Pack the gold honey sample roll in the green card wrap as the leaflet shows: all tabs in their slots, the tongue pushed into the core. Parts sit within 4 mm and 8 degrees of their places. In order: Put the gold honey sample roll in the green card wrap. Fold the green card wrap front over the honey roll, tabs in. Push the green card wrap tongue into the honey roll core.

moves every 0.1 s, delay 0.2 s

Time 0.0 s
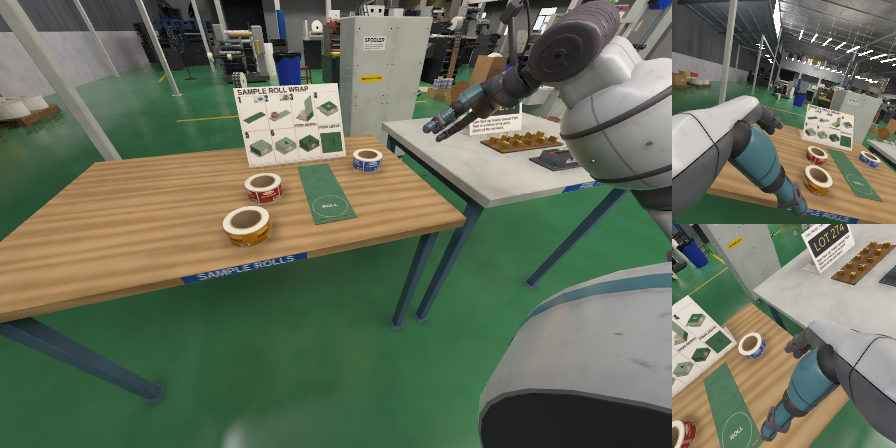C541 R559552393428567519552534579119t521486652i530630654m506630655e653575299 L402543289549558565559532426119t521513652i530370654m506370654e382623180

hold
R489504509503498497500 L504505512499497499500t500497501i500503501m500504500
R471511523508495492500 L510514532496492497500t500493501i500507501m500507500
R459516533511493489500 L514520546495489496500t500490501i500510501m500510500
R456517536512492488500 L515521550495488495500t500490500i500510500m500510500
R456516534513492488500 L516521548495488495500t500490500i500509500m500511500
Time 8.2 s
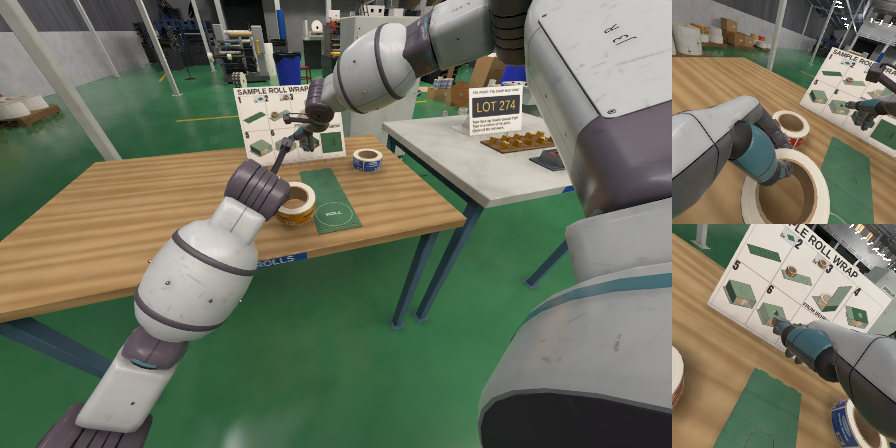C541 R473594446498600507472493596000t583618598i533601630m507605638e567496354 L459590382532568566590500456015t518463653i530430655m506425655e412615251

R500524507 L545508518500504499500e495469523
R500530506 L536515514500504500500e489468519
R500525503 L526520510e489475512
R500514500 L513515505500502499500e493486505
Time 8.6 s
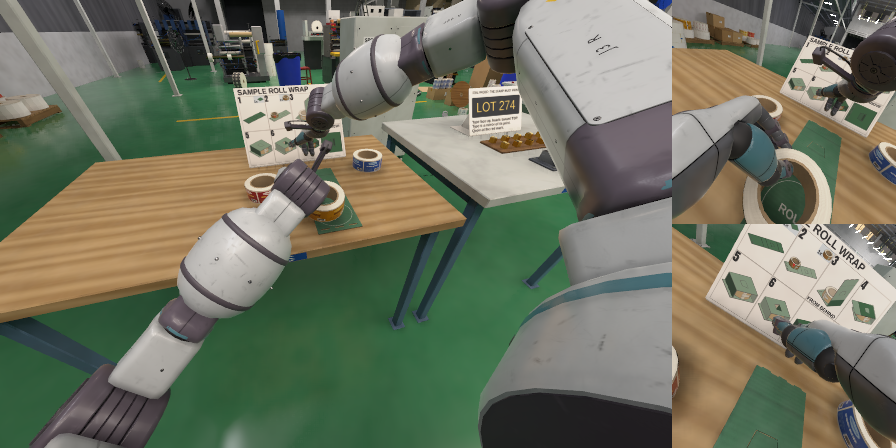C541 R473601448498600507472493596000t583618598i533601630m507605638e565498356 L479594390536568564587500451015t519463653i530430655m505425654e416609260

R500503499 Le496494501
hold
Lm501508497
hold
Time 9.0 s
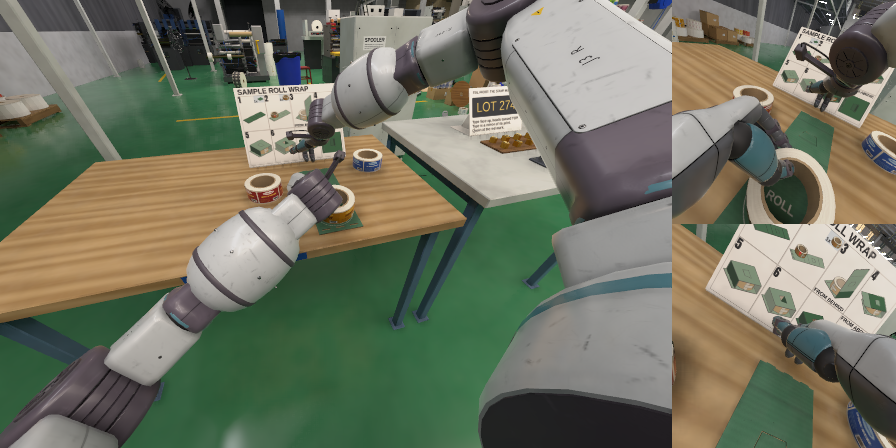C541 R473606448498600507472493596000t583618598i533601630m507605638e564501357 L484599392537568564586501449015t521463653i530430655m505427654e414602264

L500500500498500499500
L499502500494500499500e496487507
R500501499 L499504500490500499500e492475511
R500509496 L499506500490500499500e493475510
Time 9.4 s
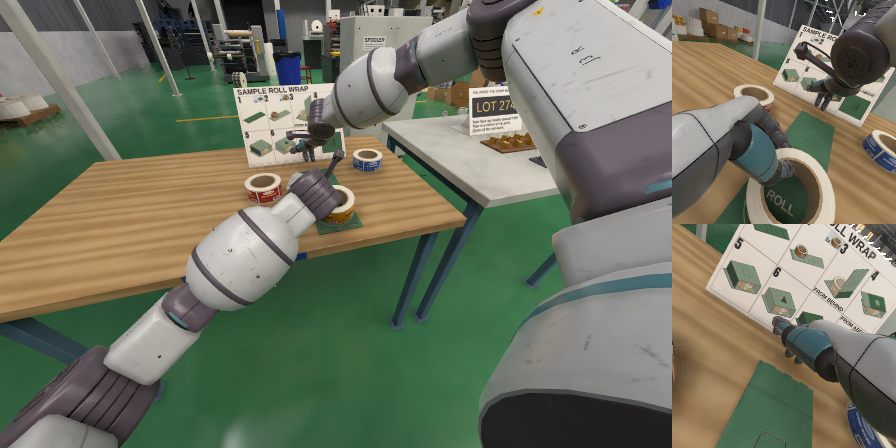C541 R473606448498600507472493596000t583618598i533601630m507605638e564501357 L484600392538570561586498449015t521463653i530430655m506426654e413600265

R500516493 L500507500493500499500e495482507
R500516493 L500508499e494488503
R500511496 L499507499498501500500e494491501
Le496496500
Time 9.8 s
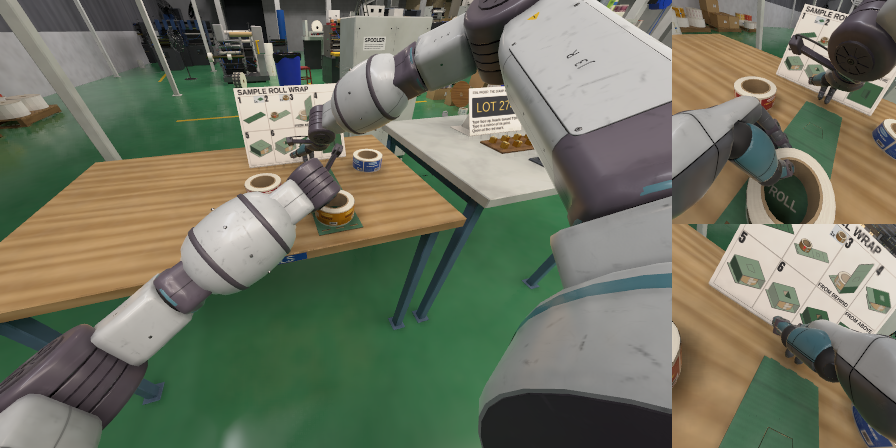C541 R473611446498600507472493596000t583618598i533601630m507605638e563503357 L484603392538575554586492450015t521463654i530430655m506427654e410591268

R500503500 L499506500499500500500
hold
hold
hold
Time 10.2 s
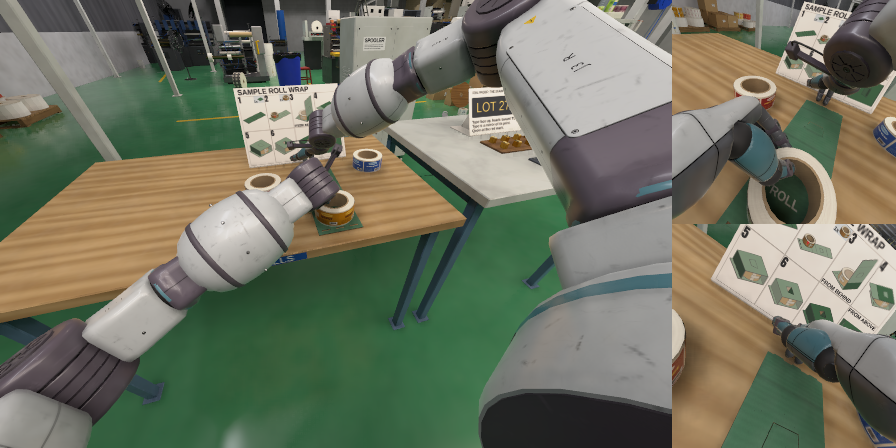C541 R473612446498600507472493596000t583618598i533601630m507605638e563504358 L484603392539575553586492449015t522463654i530430655m506427654e409590268

hold
hold
R499502501
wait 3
L500501500
L500497500
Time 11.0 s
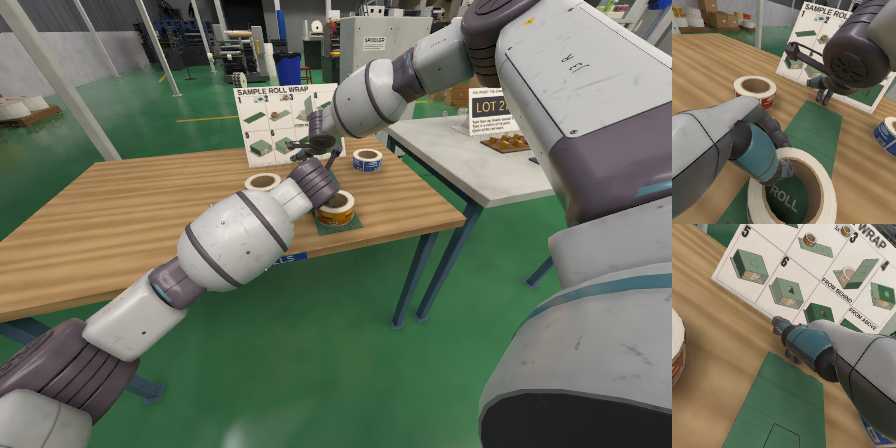C541 R473613446498600507472493596000t583618598i533601630m507605638e563504358 L484603392539575553586492449015t522463654i530430655m506427654e409590268

R501501501 L499497498
R502502501 L499498496
R502503501 L499502496
R502503502 L500506498e498502498
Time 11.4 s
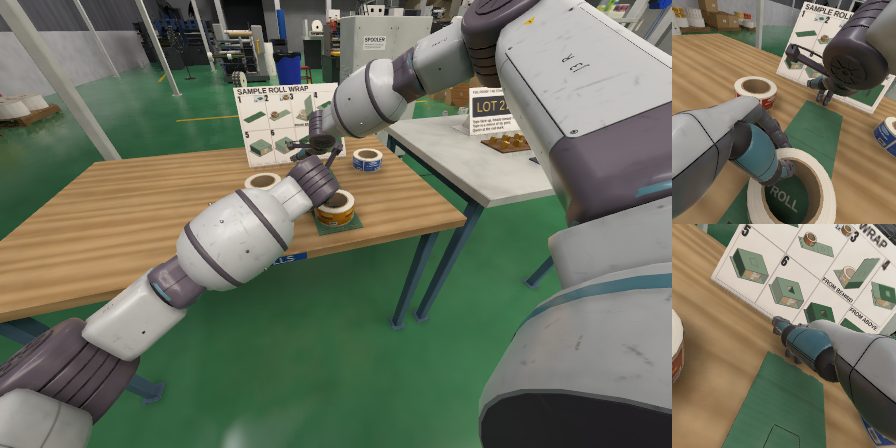C541 R474613446498600507472493596000t583618598i533601630m507605638e563504358 L483602391538576553586492450015t521463654i530430655m506427654e409590268

L500505500e499500499
hold
hold
hold
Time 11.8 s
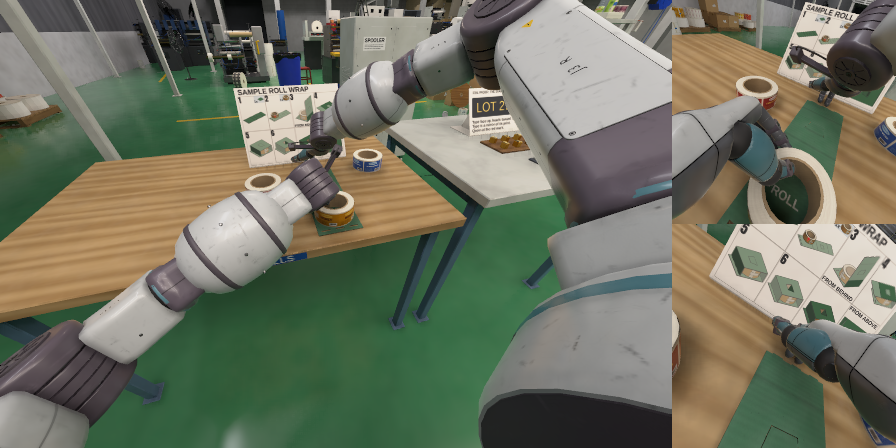C541 R474614447498600507472493596000t583618598i533601630m507605637e563505358 L483603391538575553586492450015t522463654i530429655m506427654e409590268

R501502498
R501502495 L500505500
R502501493
R502501494
R501499497
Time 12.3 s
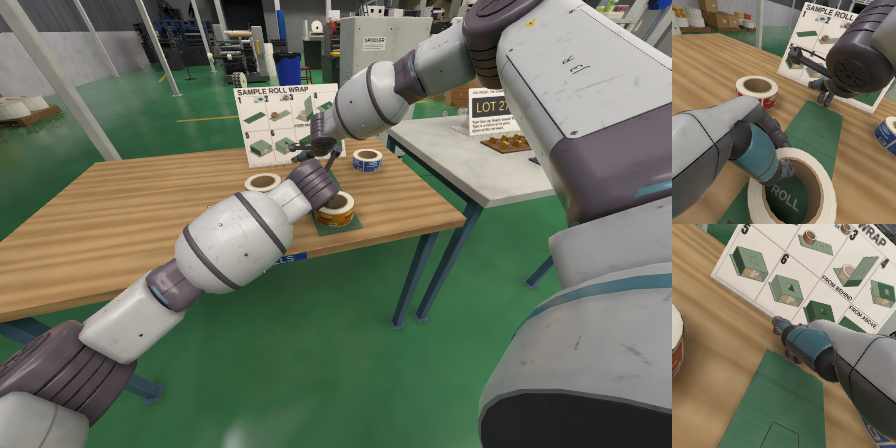C541 R474614445498600507472492596000t583618598i533601630m507606637e564504358 L483603390539575553586492449015t522463654i530429655m506427654e409590268

R500496499m500498500
R500491500 L500506501
R500486499499500500500 L500507501
R500481498498501500500m500497500 L500508500
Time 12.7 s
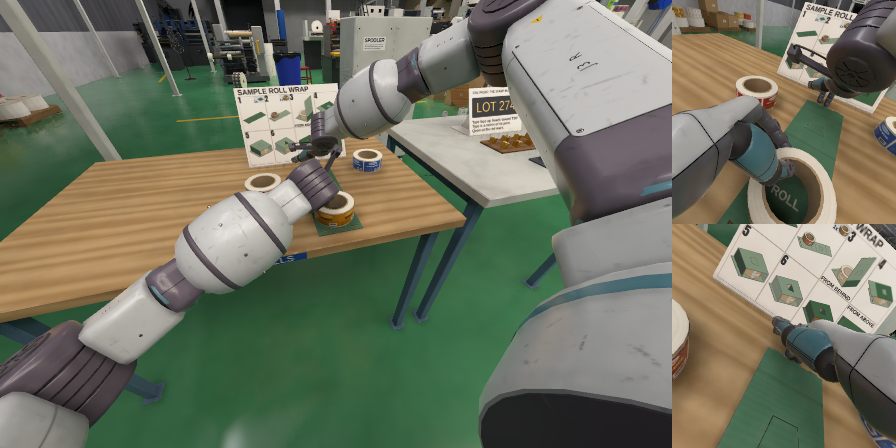C541 R475612444498600507472493596000t583618598i533601630m507607638e566503357 L483603390539575553586492449015t522463654i530430655m506427654e409590268

R500476497496501499500 L500509501
R501472496492500498500m500496499 L500509501
R502469495489500497500m500495499
R502470493488500497500 L500509501
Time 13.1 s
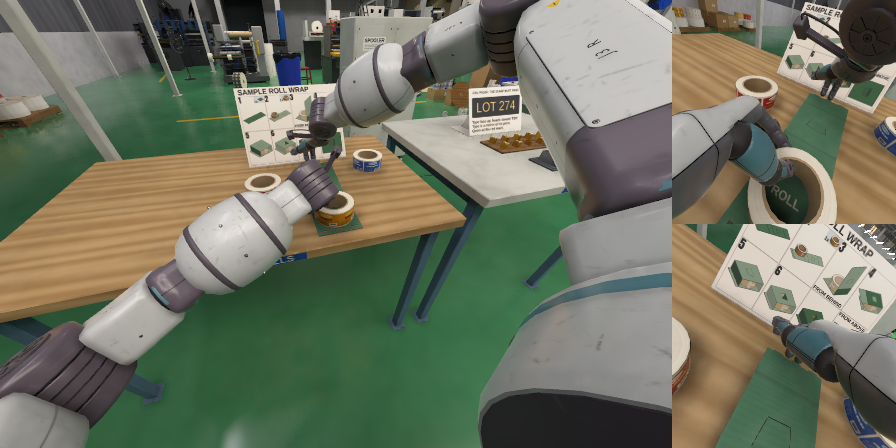C541 R475603443499600503473497596000t583618598i533601630m507608638e567500356 L483603391539575553586492449014t522463654i530430655m506427654e409590268

R502471492488500496500m500493498
R502474491489500496500m500492498
R502478491490500497500
R501487493m500492499
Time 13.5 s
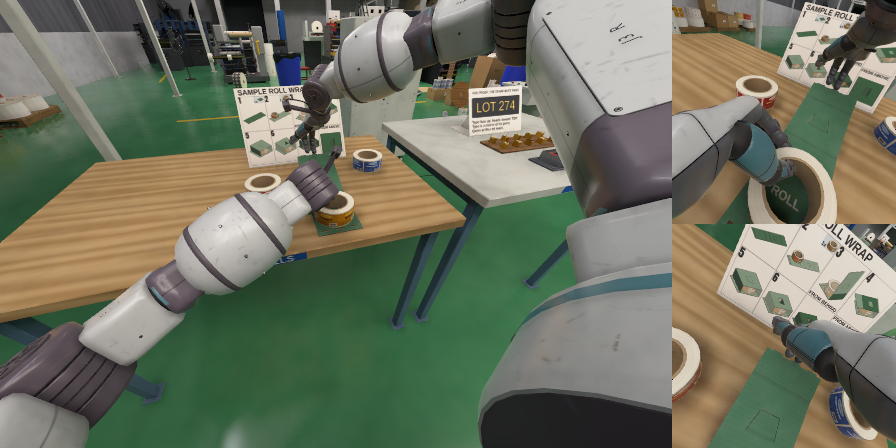C541 R476590439504599487473514595000t583618598i533601630m507608638e568496355 L483603390539575553586492449015t522463654i530430655m506427654e408591268

hold
Lt504470489m500507497
R499505503
R497513511502500501500m500497500
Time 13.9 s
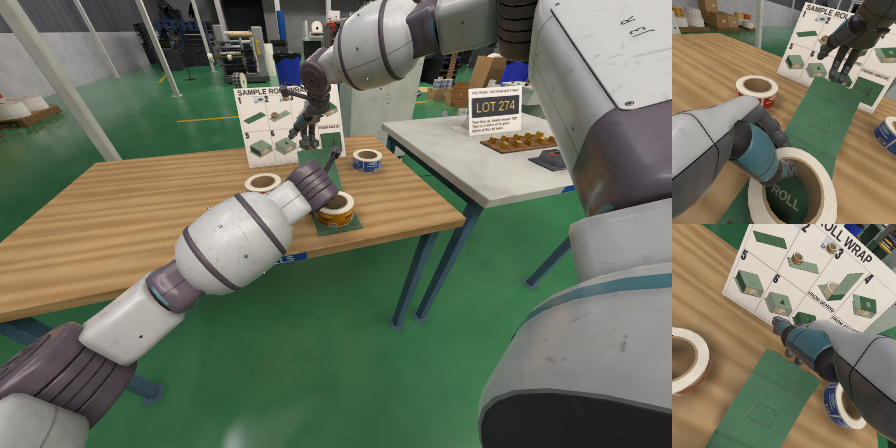C541 R477584437505598481473520594000t583618598i533601630m507603636e568494354 L483603391539575554586492449014t522463654i530430655m506427654e408591268

R494522520506500502500m500498501
R494534522510501503500
R495542519512501503500m500503501
R498546512513500503500m500504500
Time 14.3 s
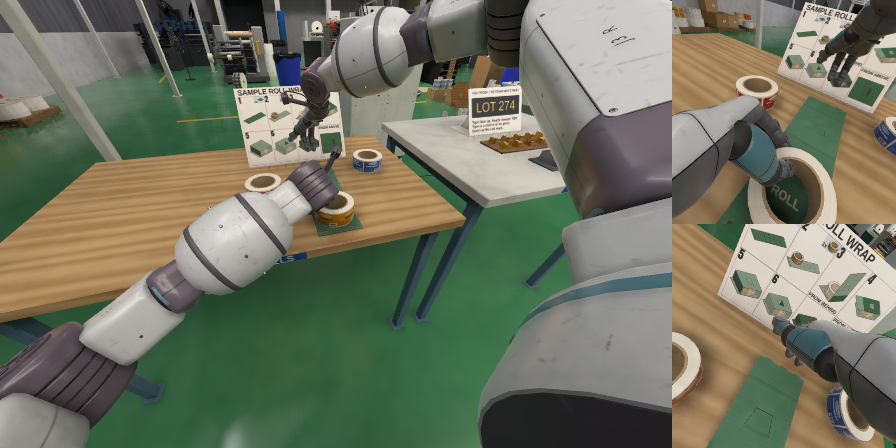C541 R475590442504599486473514595000t583618598i533601630m507601637e566497355 L483603391539575554586492449014t522463653i530430655m506427654e408591268

R499545505512500504500e502517506
R499538501509500503500e508519505
R501529499506500502500
R500516499
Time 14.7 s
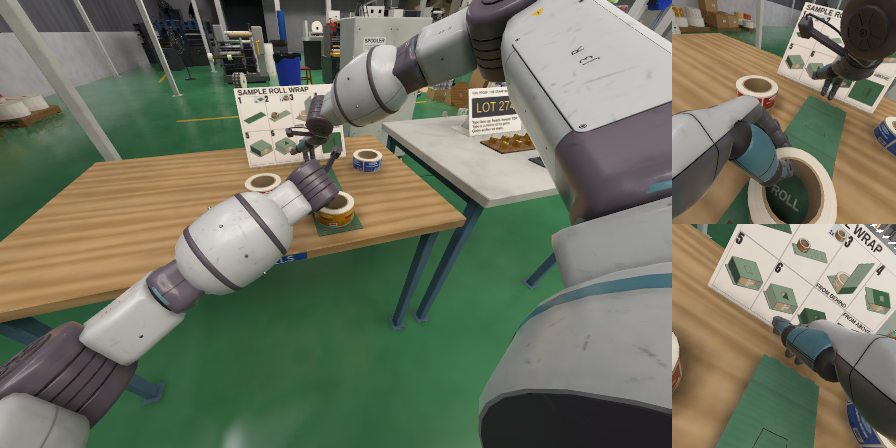C541 R474610446499600504473496596000t583618598i533601630m507605637e564504358 L483603391539575554586492449014t522463653i530430655m506427653e409590268

hold
hold
R500502501
hold
hold
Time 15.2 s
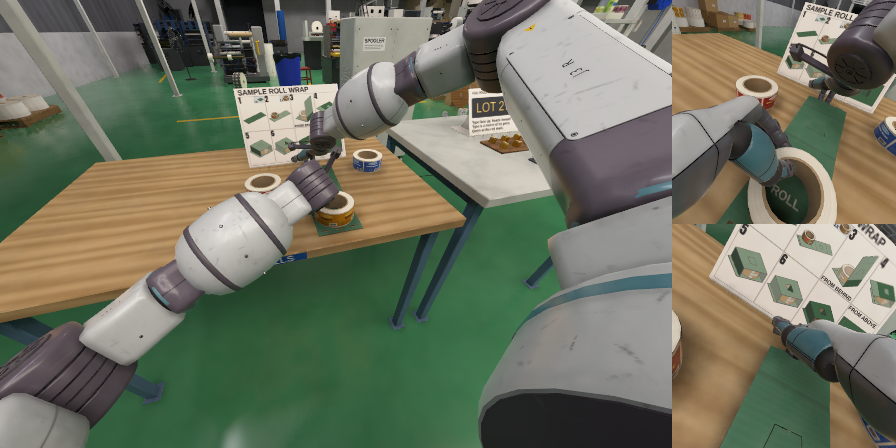C541 R474613446498600507473493596000t583618598i533601630m507605637e564506359 L483603391539575554586492449014t522463653i530430655m506427653e409591268

R500502502
R500503502
hold
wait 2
R501500496
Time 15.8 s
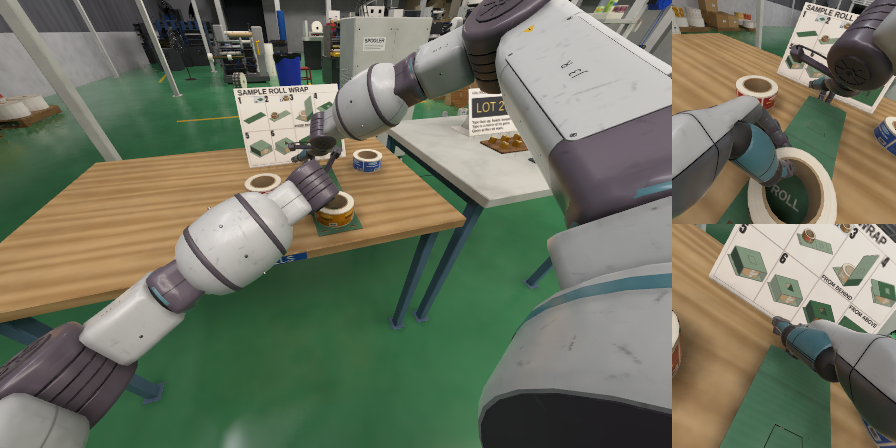C541 R474614446498600507473493596000t583618598i533601630m507605637e564506359 L483603391539575554586492449014t522463653i530430655m506427653e409591268

R503498492m500501501
R503489492 Lt503470490m501506498
R502479494
R502471491 L500506501
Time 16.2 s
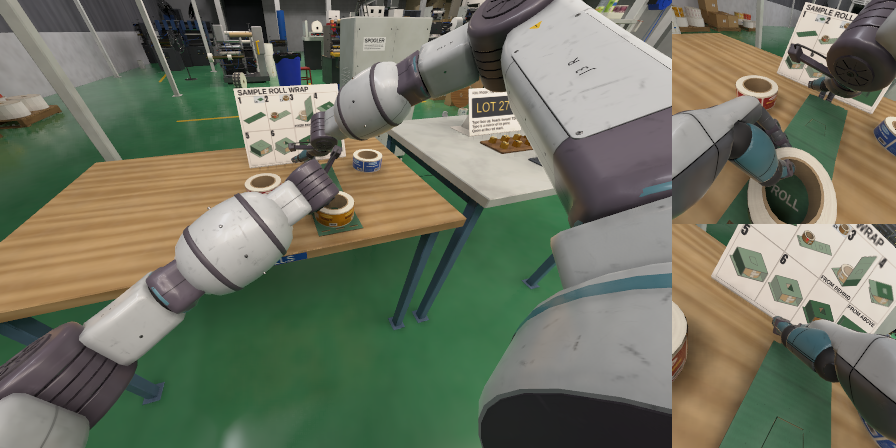C541 R475613444498600507473493596000t583618598i533601630m507605638e566505358 L483603391539575554586492449014t522463653i530430655m506427653e409591268

R504466488m500500499 L500504501t502477493i499515494m500505498
R505462482 L500502501t501492498i500505498m500502499
R506459477498500499500 L500501501t501500500i500499500m500499500
R508459473497500499500 L500500501t501500500
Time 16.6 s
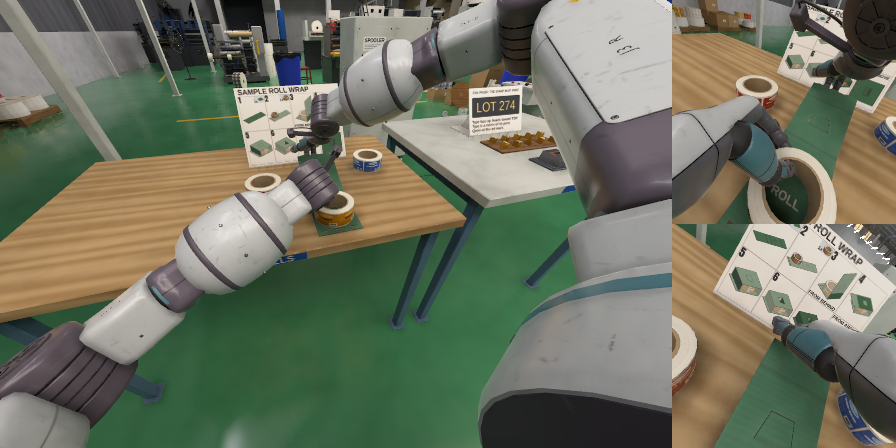C541 R477597438498600507473493596000t583618598i533601630m507605637e574497353 L483603390539575553586492449016t521464653i530429655m506426654e409590268

R509461470496500499500i500499500 Lt501500500i500499500m500499500
R509463468495500500500 Lt501500500m500499500
R509466469495500500500 Lt501502500i500497500m500497500
R506478481 Lt500505499i500491499m500493500
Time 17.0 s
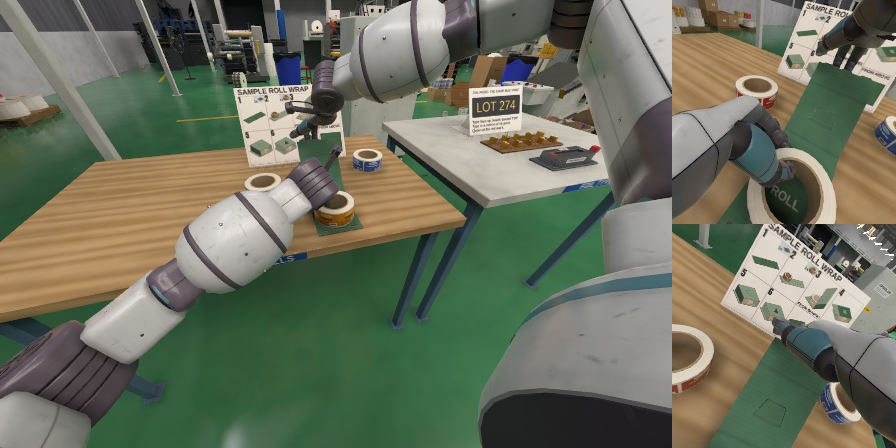C541 R480582427498600504473496596000t583618598i533601630m507605637e583491349 L483603390539576553586491449019t522466654i530427655m506425654e409590268

R502492493 Lt500508499i500487499m500490500
R499501500498500499500i499500500 Lt499509500i500487500m500489501
Lt500507500i500490500m500491500
Lt500503500
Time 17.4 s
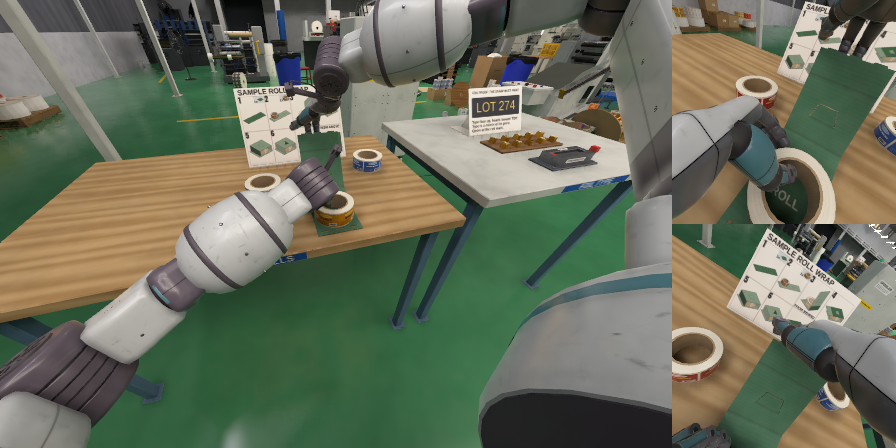C541 R482575420498600500473499596000t583618598i533600630m507605637e589487345 L483603391539576553586491450035t522472653i530417654m506416654e409590268

Lt500499500m500497500
Ri500499499 Lt500499500
R500499500
R500498499i501499499
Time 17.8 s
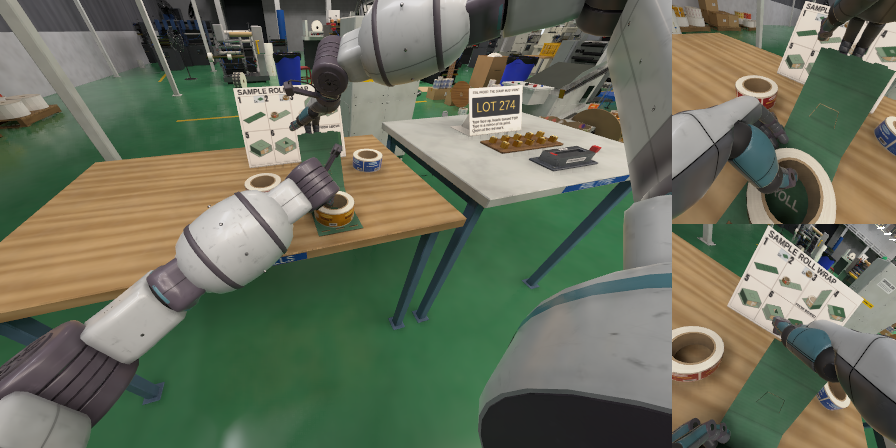C541 R482575420498600499473500596000t583618598i532601630m507605637e589487345 L483603390539576553586491450046t521475653i530409654m506409654e409590268

Ri501500500
hold
hold
R500500500 L499499500
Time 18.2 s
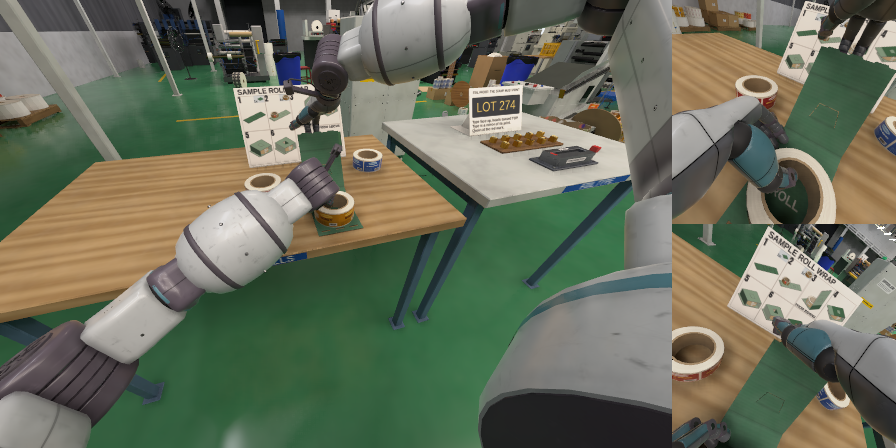C541 R482574420498600499473500596000t583618598i533600629m507605637e589487345 L483603390539576553586491450046t522475653i530409654m506409654e409590268

L498490498
R501498497 L497479496e494489502
R505488484498500502500 L492471494502504501500e485485498
R510479469496499503500 L485470494503508501500e478486491
R512475459494499503500i500500501 L481476497505512502500e473491484
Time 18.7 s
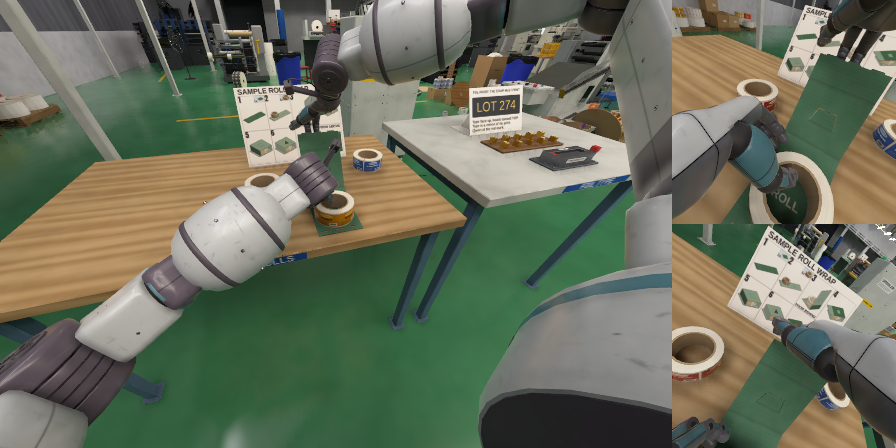C541 R482573418498600499473501596000t583618598i533600629m507605637e592487343 L483597389539575553586492449046t522475653i530409654m506409654e406586267

R513478456493500503500 L480486500507515502500e472495480
R514484454493500503500 L480495503507516502500
R515489453492499504500 L479497504507516502500
R515494451491499504500i499499499 L480497504507517502500
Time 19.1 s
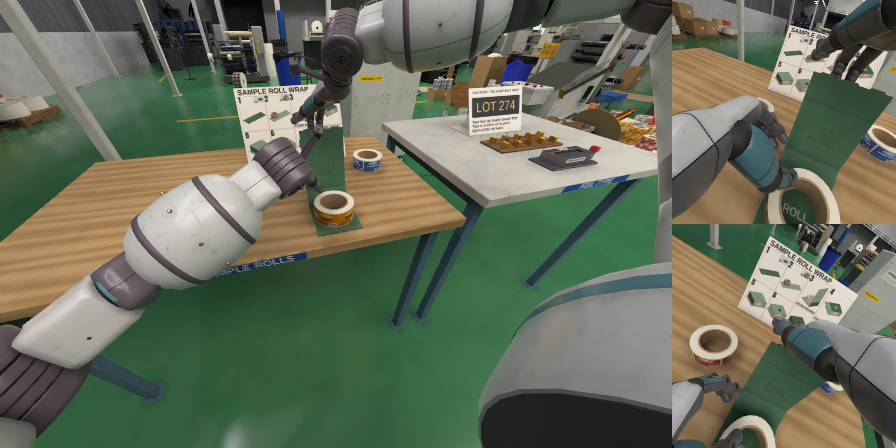C541 R486565404493599492472506596000t583618598i533601630m507605637e602488339 L476589389545573551577498436046t522475653i530409654m506409654e397584263

R516498451491499504500 L480497504507517502500
R516504451491499503500 L479497504507516501500e478493480
R515510452491498504500 L479497504507516501500e479489482
R515517455491498504500 L479497504507517502500e481487484
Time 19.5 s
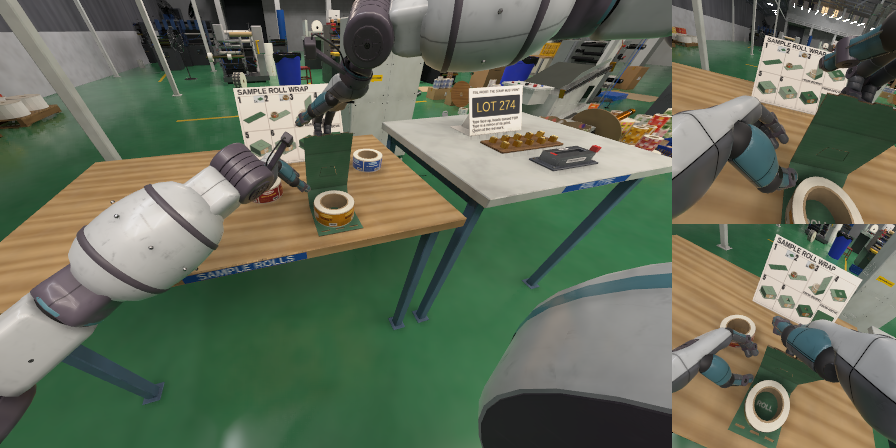C541 R493561380487597481471515594000t583618598i533600630m507606637e621499332 L467587390555570546557509418046t522475653i530409654m506408654e386582252

R514524458490498505500i501500500m500499501 L481498504507516502500e483486487
R513530464491498505500 L487499503505510500500e489490492
R511535471492498504500 L497500502
R508536478494499503500 L516502505
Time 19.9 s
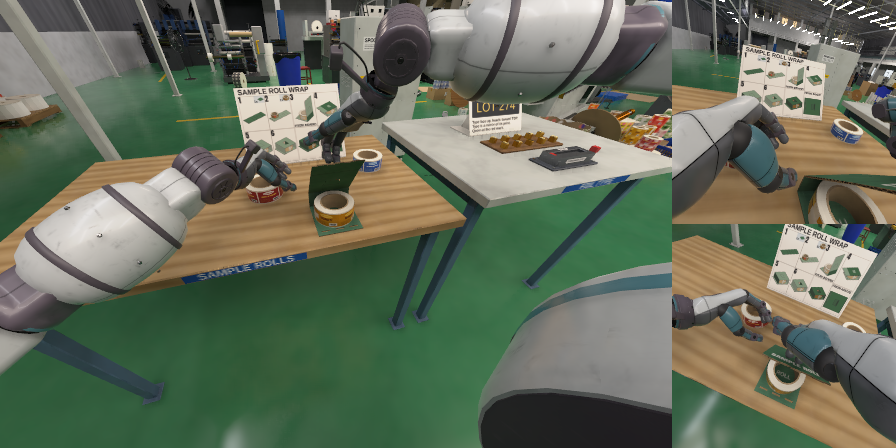C541 R499569360480593469467523591000t583618598i533600629m507606638e634521329 L459585391562568539537519409046t522475653i530409654m506408654e379576247

R506536484495499502500 L530506509
R504535489 L536508511e521510520
R503531493 L533509510e520509518
R501518496 L523514506e515511510
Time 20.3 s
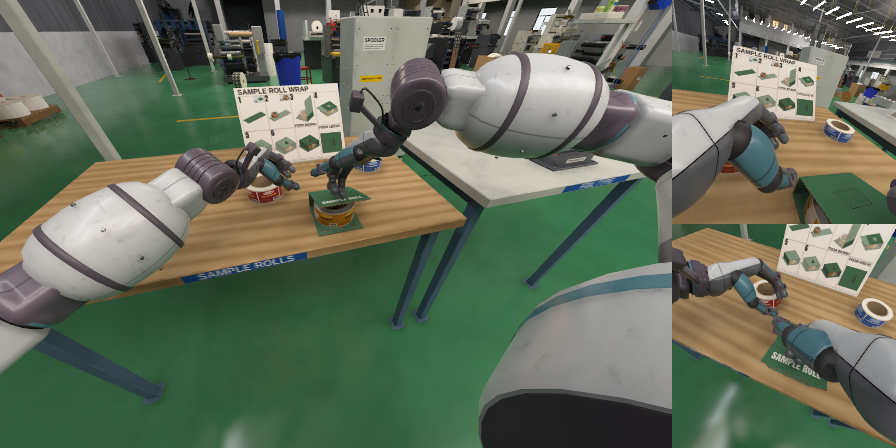C541 R502581352477590462464528589000t583618598i533600630m507605638e638539328 L465586393564567539535519408046t522475653i530409654m506408654e382578250

R500506498m501500499 L512518503e510513503
L504518501e506512499
R500498501 L500517500e503511497
R504487508505502499500 L499513500e501507498
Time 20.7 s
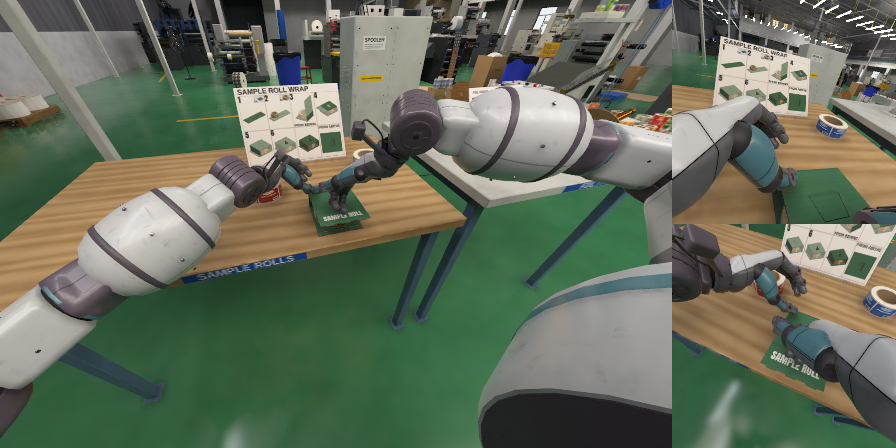C541 R502590350477589461464529589000t583618598i533600630m507605637e639546327 L476592396564567539535519408046t522475653i530409654m506408654e389583255

R507477517511503499500m499500500 Lt495503501
R506480522515504500500 Lt492506501
R503490524516505500500 Lt490507501
R501496524517505500500 L502509502t489509501
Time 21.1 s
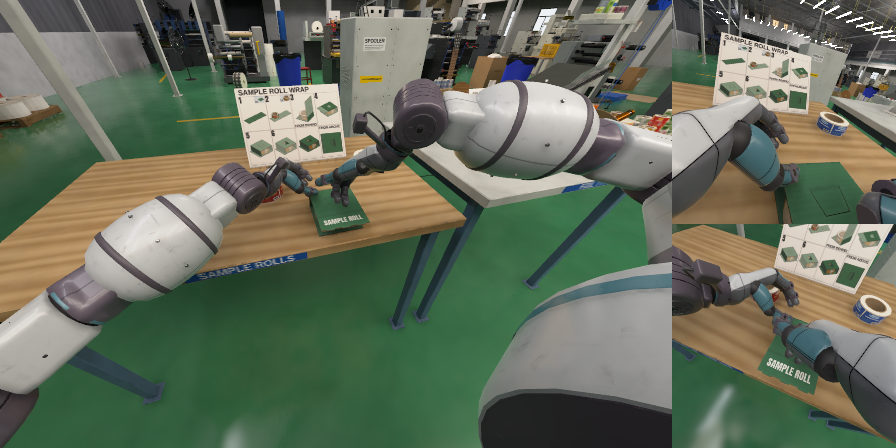C541 R504585354477592469466522591000t583618598i533600630m507605637e639548327 L475594396564566538535519408041t528470652i530409654m506408654e389584255

R500498524518504501500 Lt488510501
R500500524518504501500 Lt488511501
R501501524518505501500 Lt487511501
R501501524518505501500 Lt486512500
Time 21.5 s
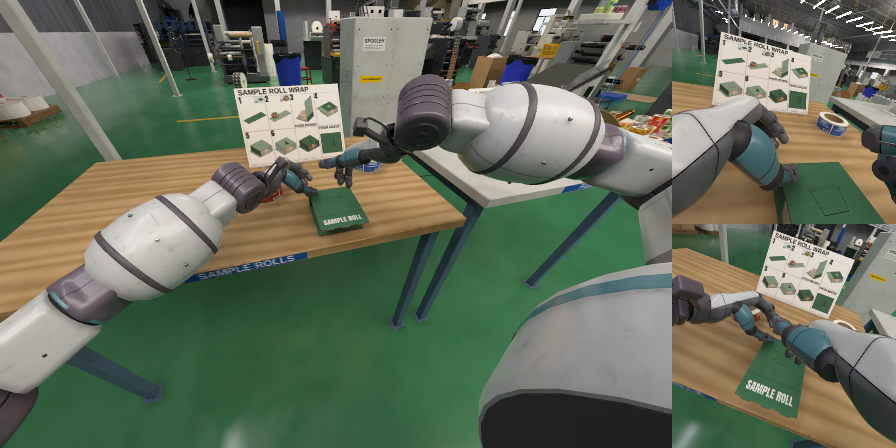C541 R505582364474596494472498596000t583618598i533600630m507605637e639551326 L475594396564566538535519408041t527470653i530409654m506408654e389584255

R500501522517504502500 Lt485513500
R499501515511502501500 Lt484514500
Lt484514500
Lt484515500
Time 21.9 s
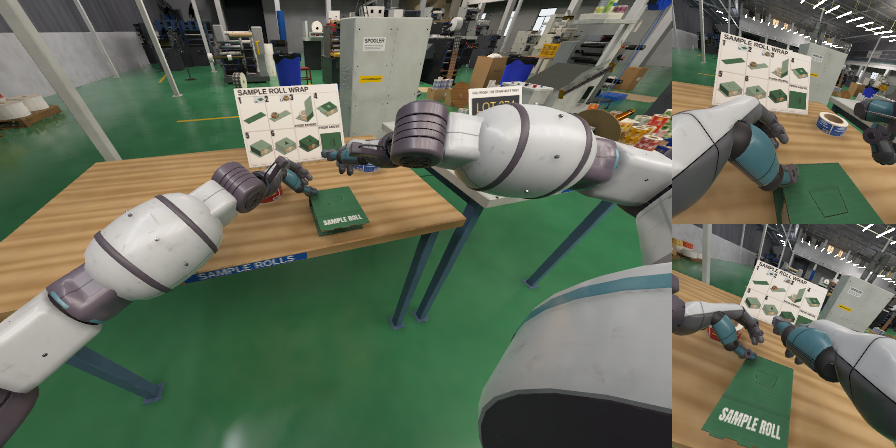C541 R505581376472593522480472594000t583618598i533600630m507605637e639553326 L475594396564566538536518408042t525471653i530409654m506408654e389584255

Lt483516500
hold
Lt482516499
R500502503 Lt482515499
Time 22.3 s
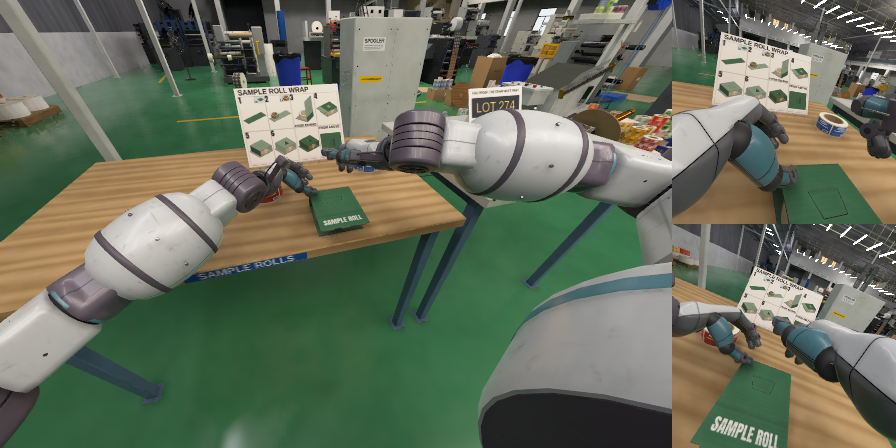C541 R504581376473593524480470593000t583618598i533600630m507605637e639553326 L475593396565566538536518408044t524473653i530409654m506408654e389584255

R500503504
Lt481514499
hold
hold
